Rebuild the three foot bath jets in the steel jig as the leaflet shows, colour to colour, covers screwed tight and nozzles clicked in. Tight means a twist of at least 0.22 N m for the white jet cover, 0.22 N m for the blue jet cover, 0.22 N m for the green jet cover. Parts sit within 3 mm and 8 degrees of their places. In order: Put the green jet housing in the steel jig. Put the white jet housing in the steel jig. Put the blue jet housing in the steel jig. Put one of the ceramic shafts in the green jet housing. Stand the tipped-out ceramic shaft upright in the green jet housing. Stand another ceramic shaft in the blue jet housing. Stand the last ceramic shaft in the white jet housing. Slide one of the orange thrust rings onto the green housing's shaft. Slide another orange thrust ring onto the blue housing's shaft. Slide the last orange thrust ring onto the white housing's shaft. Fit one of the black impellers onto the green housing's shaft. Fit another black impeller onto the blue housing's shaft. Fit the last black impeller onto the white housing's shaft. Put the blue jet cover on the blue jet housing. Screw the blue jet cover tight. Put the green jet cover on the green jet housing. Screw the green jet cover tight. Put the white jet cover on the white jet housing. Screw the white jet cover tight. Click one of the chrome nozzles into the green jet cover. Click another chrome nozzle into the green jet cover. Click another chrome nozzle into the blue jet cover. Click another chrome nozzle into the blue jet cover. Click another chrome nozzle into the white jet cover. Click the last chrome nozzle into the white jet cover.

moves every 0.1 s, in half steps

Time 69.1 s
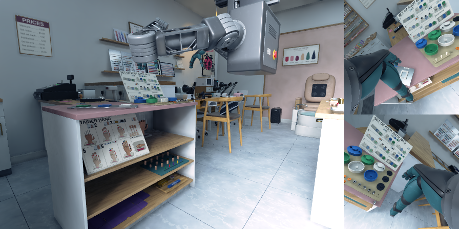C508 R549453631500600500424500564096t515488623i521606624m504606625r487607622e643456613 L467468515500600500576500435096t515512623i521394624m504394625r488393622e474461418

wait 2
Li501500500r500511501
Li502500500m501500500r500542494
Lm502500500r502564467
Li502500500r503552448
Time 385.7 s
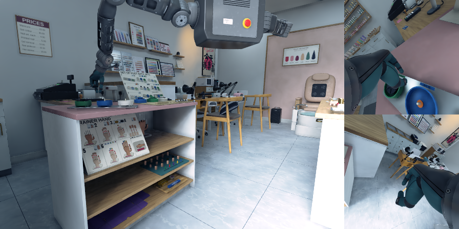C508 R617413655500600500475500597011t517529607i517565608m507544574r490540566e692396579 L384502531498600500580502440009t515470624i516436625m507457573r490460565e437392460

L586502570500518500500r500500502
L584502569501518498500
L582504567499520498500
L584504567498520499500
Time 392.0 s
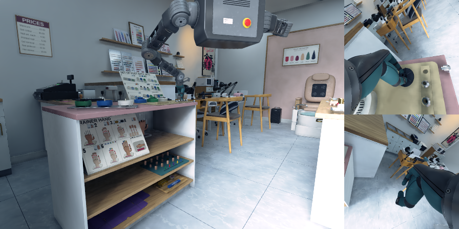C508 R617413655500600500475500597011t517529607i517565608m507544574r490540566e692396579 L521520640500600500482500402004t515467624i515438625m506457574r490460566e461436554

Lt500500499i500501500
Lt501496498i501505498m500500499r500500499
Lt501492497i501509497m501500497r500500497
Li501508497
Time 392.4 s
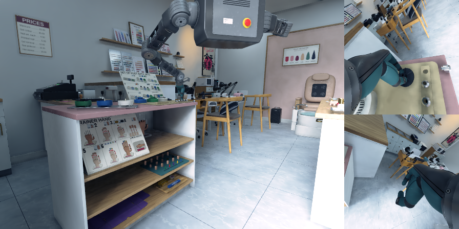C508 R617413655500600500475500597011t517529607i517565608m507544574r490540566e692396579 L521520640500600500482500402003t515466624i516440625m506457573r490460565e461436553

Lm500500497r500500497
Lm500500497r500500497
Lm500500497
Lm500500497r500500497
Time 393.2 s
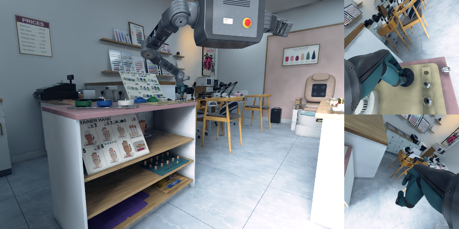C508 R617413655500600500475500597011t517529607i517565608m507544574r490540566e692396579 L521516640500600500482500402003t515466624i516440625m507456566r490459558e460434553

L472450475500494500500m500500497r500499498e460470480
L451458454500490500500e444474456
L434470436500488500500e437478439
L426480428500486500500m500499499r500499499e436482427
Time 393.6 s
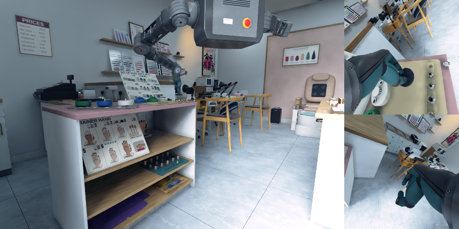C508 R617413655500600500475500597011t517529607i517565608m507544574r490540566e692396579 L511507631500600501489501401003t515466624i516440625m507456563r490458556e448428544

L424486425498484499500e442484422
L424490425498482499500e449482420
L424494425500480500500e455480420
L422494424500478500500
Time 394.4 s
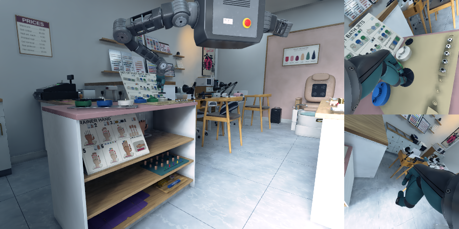C508 R617413655500600500475500597011t517529607i517565608m507544574r490540566e692396579 L477503598500600500520500402003t515466624i516440625m507455563r490457556e430419507

L422494424500476500500
L422494424500476500500
L424492425498474499500
L424492425498474499500
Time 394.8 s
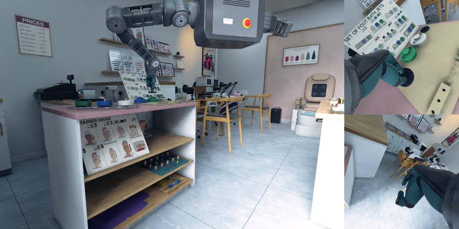C508 R617413655500600500475500597011t517529607i517565608m507544574r490540566e692396579 L461501581500600500538500408003t515466624i516440625m507455563r490457556e429411488

L422494424500476500500
L423494423500476500500
L422492424499476502500e517460430
L422492424499476502500e523462430
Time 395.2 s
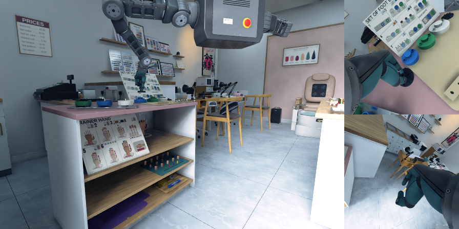C508 R617413655500600500475500597011t517529607i517565608m507544574r490540566e692396579 L444500564500600500555500416003t515466624i516440625m507455563r490457556e432401472

L422492424500478500500
L423494423498478499500
L422492424498478499500
L422492424500480500500
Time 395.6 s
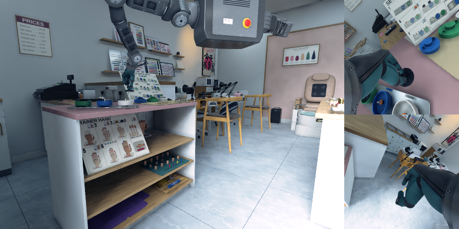C508 R617413655500600500475500597011t517529607i517565608m507544574r490540566e692396579 L427498548500600500568500427003t515466624i516440625m507455563r490457556e437393459

L423492423499482502500
L425494423499482502500
L428498428500484500500
L434502434500486500500
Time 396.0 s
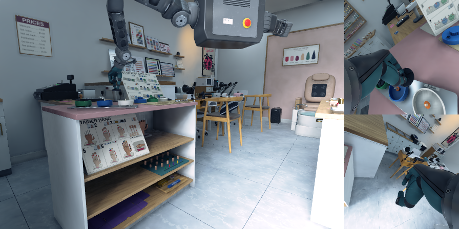C508 R617413655500600500475500597011t517529607i517565608m507544574r490540566e692396579 L412497533500600500576500436003t515466624i516440625m507455563r490457556e443386452

L442506443500490500500e513496483
L452514452500492500500
L463524464
L479532481
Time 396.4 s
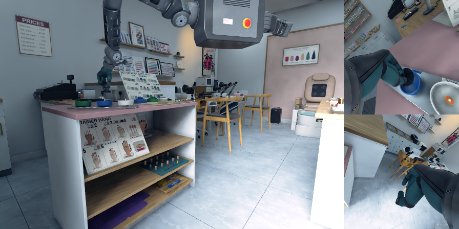C508 R617413655500600500475500597011t517529607i517565608m507544574r490540566e692396579 L399500521500600500581500441003t515466624i516440625m507455563r490457556e445387450

L492530493
L499524498
L498514499
hold
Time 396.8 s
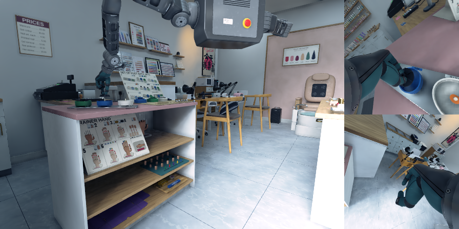C508 R617413655500600500475500597011t517529607i517565608m507544574r490540566e692396579 L398505520500600500581500441003t515466624i516440625m507455563r490457556e443390450

hold
hold
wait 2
L501506498499498498500
L502512499
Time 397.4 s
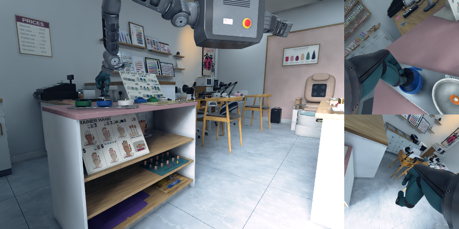C508 R617413655500600500475500597011t517529607i517565608m507544574r490540566e692396579 L398506520501600500581499442003t515466624i516440625m507455563r490457556e443390451

L500512500499500498500
L498508499
hold
hold
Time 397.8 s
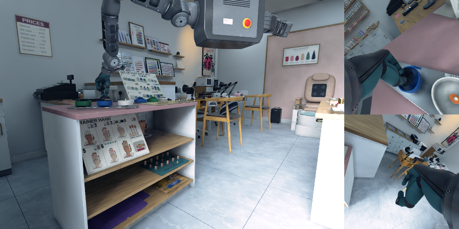C508 R617413655500600500475500597011t517529607i517565608m507544574r490540566e692396579 L398508520502600499581498442003t515466624i516440625m507455563r490457556e442391452

L499500502
hold
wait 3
L498500499
L498502499
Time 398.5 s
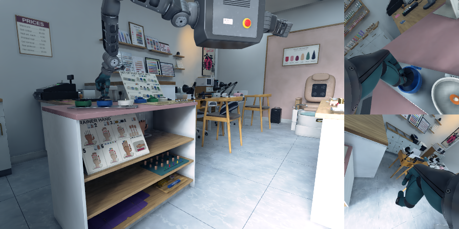C508 R617413655500600500475500597011t517529607i517565608m507544574r490540566e692396579 L398508520502600499581498442003t515466624i516440625m507455563r490457556e442391452

L498502501
L498504501
hold
L498502499
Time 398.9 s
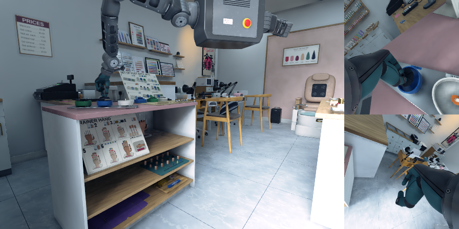C508 R617413655500600500475500597011t517529607i517565608m507544574r490540566e692396579 L398509520502600499581498442003t515466624i516440625m507455563r490457556e442392452

L498502499
L498504499
L500508500
L500510500
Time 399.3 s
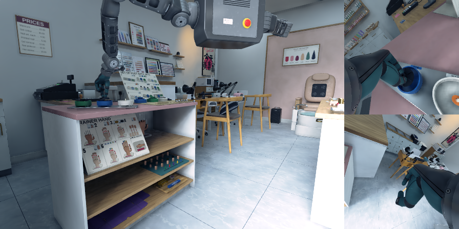C508 R617413655500600500475500597011t517529607i517565608m507544574r490540566e692396579 L397510520502600499581498442003t515466624i516440625m507455563r490457556e441393453

L501510498
L500508500
L500508500
L500510500
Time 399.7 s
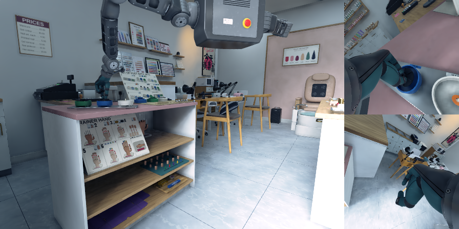C508 R617413655500600500475500597011t517529607i517565608m507544574r490540566e692396579 L397512520502600499581498442003t515466624i516440625m507455563r490457556e441394453

L500510500
L500508500
L500506500
hold
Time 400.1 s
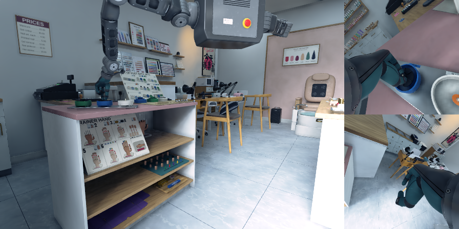C508 R617413655500600500475500597011t517529607i517565608m507544574r490540566e692396579 L397514520502600499581498442003t515466624i516440625m507455563r490457556e440396454

Lt501491498i501506499
hold
hold
hold
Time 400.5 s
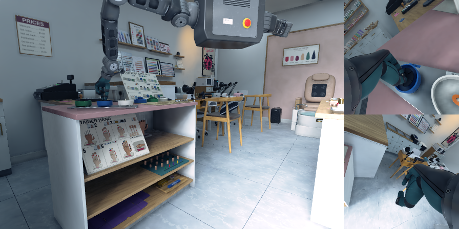C508 R617413655500600500475500597011t517529607i517565608m507544574r490540566e692396579 L397514520502600499581498442003t516465624i516439626m507455563r490457556e440395454

Lt500494498
Lt500498499i500503499
Lt500501500i500499500
Lt500503500i500497500
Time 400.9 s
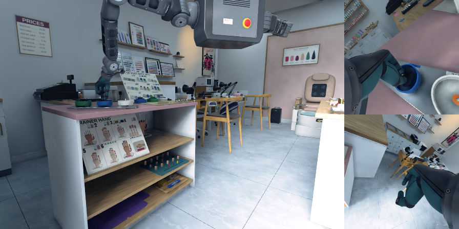C508 R617413655500600500475500597011t517529607i517565608m507544574r490540566e692396579 L397514520502600499581498442004t515466624i516439625m507455563r490457556e440395454

Lt500504500i500495500
Lt500509500i500492500m500501504r500501504
Lr500503506
Lt500505500i500497500m500500506r500503507
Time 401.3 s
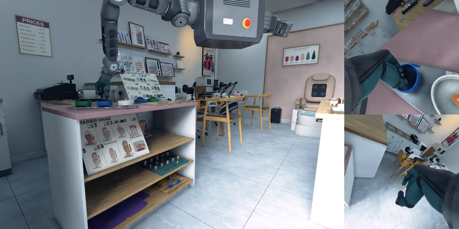C508 R617413655500600500475500597011t517529607i517565608m507544574r490540566e692396579 L397514520502600499581498442015t515473624i516431626m507456566r490459559e440396454

L500498500m500500506r500501506
L500488500m499500506r500500504
L502476501m499500505
L507464511500502500500m500500502r500500502
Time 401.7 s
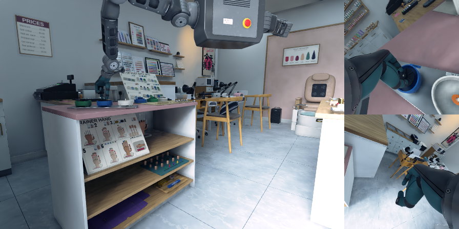C508 R617413655500600500475500597011t517529607i517565608m507544574r490540566e692396579 L397511520502600499581498442017t515475624i516431626m506456573r490460565e441394453

L516456524500506500500m500500502r500500501
L528462546500508500500
L542476569500510500500
L554486585500514500500
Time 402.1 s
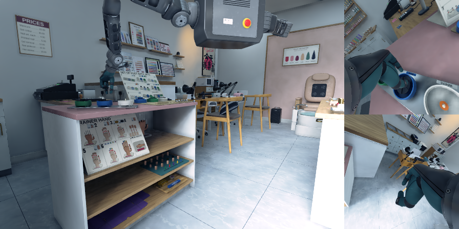C508 R617414655500600500475500597011t517529607i517565608m507544574r490540566e692396579 L403503529502600499578498437017t515475624i516431626m506457574r490460566e441390454

L556494590500516500500
L556498590501518498500
L558500591502520499500
L558502591502520501500
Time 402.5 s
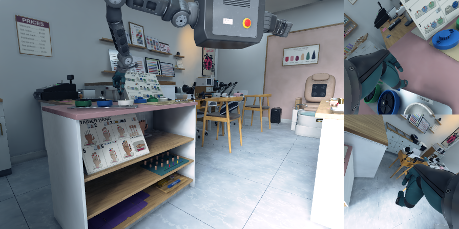C508 R617413655500600500475500597011t517529607i517565608m507544574r490540566e692396579 L416502549502600499569498427017t515475624i516431626m506457574r490460566e436395463

L558502593500520500500
L558502593500522500500
L558502591500524500500
L558502591500524500500
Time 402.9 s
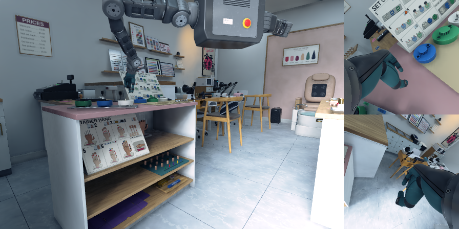C508 R617413655500600500475500597011t517529607i517565608m507544574r490540566e692396579 L429503569501600499556498417017t515475624i516431626m506457574r490460566e431403475

L556502590502524501500
L556502590502524501500
L556502590500524500500
L558500593500526500500
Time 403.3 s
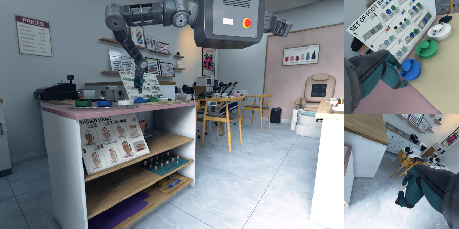C508 R617413655500600500475500597011t517529607i517565608m507544574r490540566e692396579 L441503589501600499539499408017t515475624i516431626m506457574r490460566e428411490

L558500591502526501500e502528578
L558502591502524501500
L556502590502524501500
L558502591500524500500
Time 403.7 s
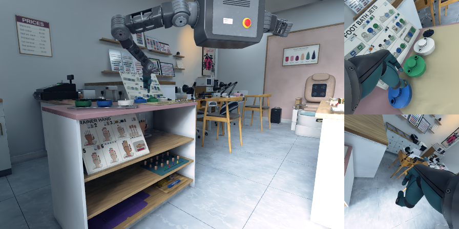C508 R617413655500600500475500597011t517529607i517565608m507544574r490540566e692396579 L454504609500600499521499402017t515475624i516431626m506457574r490460566e430418507

L558502591500522500500
L558500591502522501500
L557502588502522501500e531512585
L557502588500520500500
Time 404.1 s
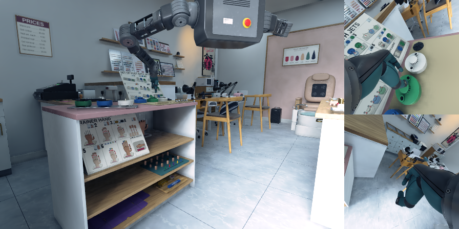C508 R617414655500600500475500597011t517529607i517565608m507544574r490540566e692396579 L467504628500600499504499400017t515475624i516431626m506457574r490460566e436422526

L556500590500520500500
L558502591502518499500
L557504588502516499500
L553508581502514501500
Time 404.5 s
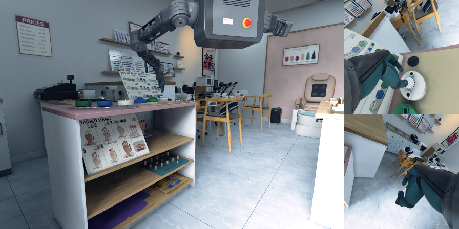C508 R617413655500600500475500597011t517529607i517565608m507544574r490540566e692396579 L479505648501600499490500401017t515475624i516431626m506457574r490460566e447425544

L548512575502512501500
L540520562500510500500
L533526550500508500500
L521532534
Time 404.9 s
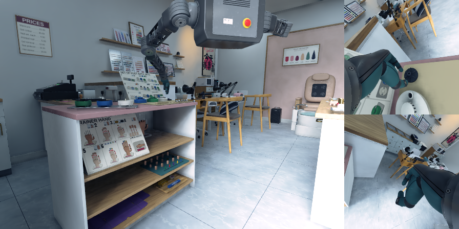C508 R617413655500600500475500597011t517529607i517565608m507544574r490540566e692396579 L488509662500600499482499402017t515475624i516431626m506457574r490460566e462430557

L511536518
L504530507
L501520502e513504506
L500512500
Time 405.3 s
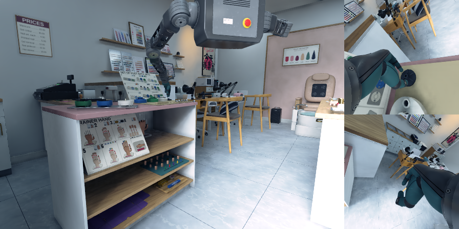C508 R617413655500600500475500597011t517529607i517565608m507544574r490540566e692396579 L490515665500600500482500402017t515475624i516431626m506457574r490460566e468433560

hold
hold
hold
hold
